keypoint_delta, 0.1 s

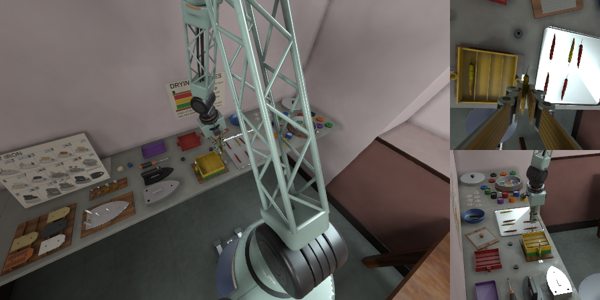R -28 668 608, 19 98 10, 87 -22 44, 11. Base. Head -28 49. Camera 838, 0 75 66, 100 0 0

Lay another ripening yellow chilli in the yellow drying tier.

R469518487503498499495501496 B500500500 E501499
